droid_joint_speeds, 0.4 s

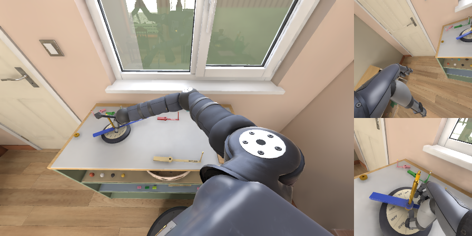R joints 73 31 -94 79 34 -50 106, 694 -118 51, 20 38 -90, 90 -43 2, 22, tips 16 21 107, 17 72 108, 6 44 74, -10 40 66, -22 39 59. L joints 29 89 8 121 89 -91 30, 415 401 372, 0 0 -100, -100 0 0, 96, tips 15 12 123, 21 -106 124, 4 -106 125, -13 -107 122, -28 -104 102. Torso joints 692. Base. Head -45 46. Camera 108 -56 605, 49 -49 -72, -71 -71 0

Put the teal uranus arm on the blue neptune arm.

[0.22, 0.60, -0.03, 0.68, 0.15, -0.18, -0.03, 0.78, 0.000, 0.000, 0.000, 0.000, 0.000, 0.000, 0.000, 0.000, 0.000, 0.000, 0.000, 0.000, 0.000, 0.000, 0.000, 0.00, 0.02, -0.01, -0.01, 0.01, 0.02, -0.01, 0.00, 0.000, 0.000, 0.000, 0.000, 0.000, 0.000, 0.000, 0.000, 0.000, 0.000, 0.000, 0.000, 0.000, 0.000, 0.000, -0.002, 0.000, 0.000, 0.000, 0.00, 0.00]
